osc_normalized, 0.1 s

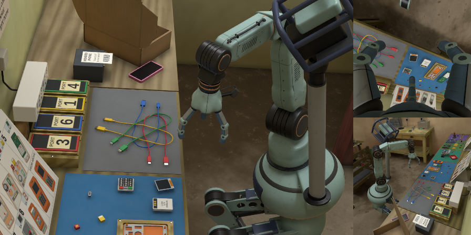R 322 238 192, 0 0 -100, 13 99 0, 121, tips 0 -69 147, 59 34 147, -59 34 147. Base. Camera 556 1529 1227, -9 -79 -61, -99 5 9

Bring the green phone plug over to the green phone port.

[0.084, -0.056, -0.040, -0.011, 0.004, -0.111, -0.45, 0.000, 0.008, 0.001, -0.018, -0.011, 0.001, 0.018, -0.011, 0.001, 0.000, 0.000, 0.000]
